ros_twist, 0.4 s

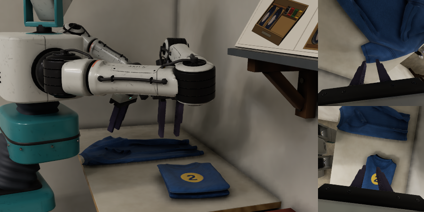R 392 -161 158, 4 17 -99, 98 -22 0, 38. L 412 292 59, -19 32 -93, -85 -52 0, 36. Base. Camera -223 -1137 489, 50 84 -21, 86 -51 2

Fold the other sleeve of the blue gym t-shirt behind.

right_twist: {linear: {x: 0.000, y: 0.000, z: 0.000}, angular: {x: 0.00, y: 0.00, z: 0.00}}
right_gripper: {position: 0.038}
left_twist: {linear: {x: -0.008, y: 0.010, z: -0.005}, angular: {x: 0.00, y: 0.04, z: -0.01}}
left_gripper: {position: 0.036}
cmd_vel: {linear: {x: 0.000, y: 0.000}, angular: {z: 0.000}}
